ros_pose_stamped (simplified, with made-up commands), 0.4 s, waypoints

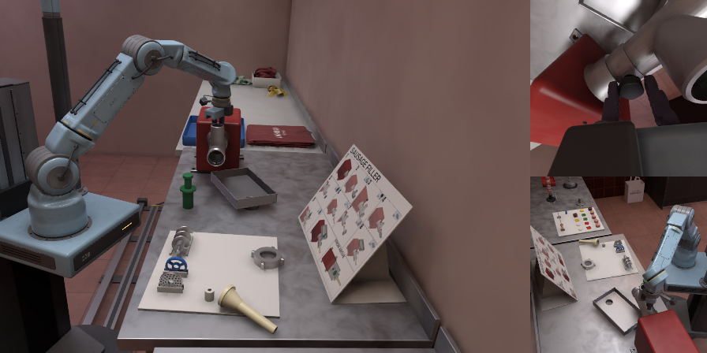R 308 542 1028, 0 0 -100, -13 -99 0, 33. Base. Camera 926 -817 1487, -28 88 -39, 94 33 7
pose: {position: {x: 0.3075, y: 0.5418, z: 1.0275}, orientation: {x: 0.998, y: -0.065, z: -0.002, w: 0.000}}
gripper: {position: 0.0328}
base: {forward: 0.0000, left: 0.0000, turn_left: 0.000}

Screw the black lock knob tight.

pose: {position: {x: 0.3075, y: 0.5424, z: 1.0330}, orientation: {x: 0.998, y: -0.068, z: -0.001, w: 0.000}}
gripper: {position: 0.0411}
